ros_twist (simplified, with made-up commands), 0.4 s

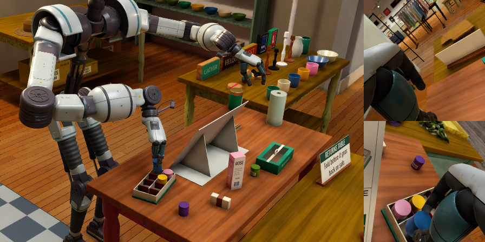R 632 -197 92, 3 -2 -100, 75 -66 3, 19, tips 22 31 153, 23 84 154, 9 55 79. L 690 471 253, 30 17 -94, -93 -16 -32, 29, tips 21 -24 153, 22 -92 155, 9 -54 93. Base. Camera 1599 -1420 1039, -52 73 -44, 80 60 6

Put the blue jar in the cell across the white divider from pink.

right_twist: {linear: {x: -0.001, y: -0.001, z: -0.066}, angular: {x: 0.00, y: 0.00, z: 0.00}}
right_gripper: {position: 0.003}
right_thumb: {thumb_x: 0.000, thumb_y: 0.000, thumb_z: 0.000}
right_index: {index_x: 0.000, index_y: 0.000, index_z: 0.000}
right_middle: {middle_x: 0.000, middle_y: 0.000, middle_z: 0.000}
left_twist: {linear: {x: 0.000, y: 0.000, z: 0.000}, angular: {x: 0.00, y: 0.00, z: 0.00}}
left_gripper: {position: 0.029}
left_thumb: {thumb_x: 0.000, thumb_y: 0.000, thumb_z: 0.000}
left_index: {index_x: 0.000, index_y: 0.000, index_z: 0.000}
left_middle: {middle_x: 0.000, middle_y: 0.000, middle_z: 0.000}
cmd_vel: {linear: {x: 0.000, y: 0.000}, angular: {z: 0.000}}
